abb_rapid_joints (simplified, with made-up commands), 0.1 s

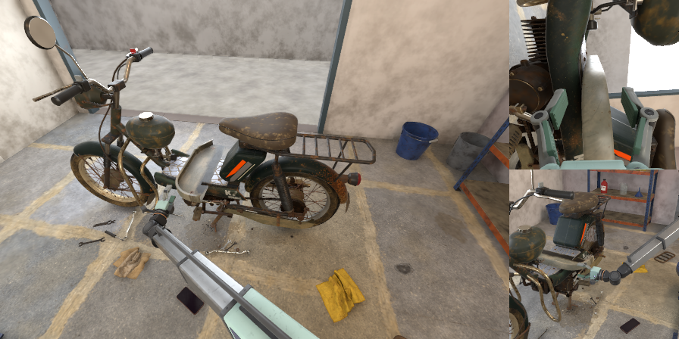R joints -49 66 244 244 70 55 32, 850 646 475, 100 -3 3, -3 -1 100, 72. Torso joints 360. Base. Head 3 41. Camera 39 174 1358, 75 4 -66, 5 -100 0
MoveAbsJ [-48.7,66.3,244.1,244.1,69.7,55.0,31.6], v10, fine, tool0;
g_MoveTo 72.1;
Set_torso [359.5];
Set_base [0.0,0.0,0.0];
Set_head [3.0,41.1];

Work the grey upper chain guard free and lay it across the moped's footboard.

MoveAbsJ [-51.3,65.6,233.4,233.4,71.0,57.5,31.3], v500, fine, tool0;
